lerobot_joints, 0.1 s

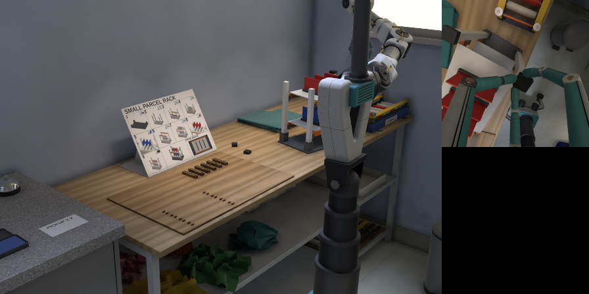R joints 146 80 -124 60 87 -111 170, 367 -804 356, 0 0 -100, -98 22 0, 16, tips 0 -3 199, 18 10 199, -17 9 199. Torso joints 368. Base. Camera -790 1627 945, 59 -72 -36, -77 -63 0
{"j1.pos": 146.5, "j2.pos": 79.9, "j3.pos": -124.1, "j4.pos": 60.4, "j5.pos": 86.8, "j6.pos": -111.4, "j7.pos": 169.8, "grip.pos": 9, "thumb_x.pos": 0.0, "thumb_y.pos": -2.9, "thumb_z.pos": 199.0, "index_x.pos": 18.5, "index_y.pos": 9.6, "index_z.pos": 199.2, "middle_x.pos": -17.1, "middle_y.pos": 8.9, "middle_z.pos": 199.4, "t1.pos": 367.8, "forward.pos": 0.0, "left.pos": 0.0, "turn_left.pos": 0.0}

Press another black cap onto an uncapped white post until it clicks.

{"j1.pos": 145.3, "j2.pos": 82.4, "j3.pos": -123.8, "j4.pos": 63.8, "j5.pos": 86.5, "j6.pos": -110.1, "j7.pos": 171.9, "grip.pos": 1, "thumb_x.pos": 0.0, "thumb_y.pos": 1.6, "thumb_z.pos": 196.9, "index_x.pos": 8.4, "index_y.pos": 5.1, "index_z.pos": 196.2, "middle_x.pos": -7.5, "middle_y.pos": 5.3, "middle_z.pos": 196.5, "t1.pos": 367.8, "forward.pos": 0.0, "left.pos": 0.0, "turn_left.pos": 0.0}
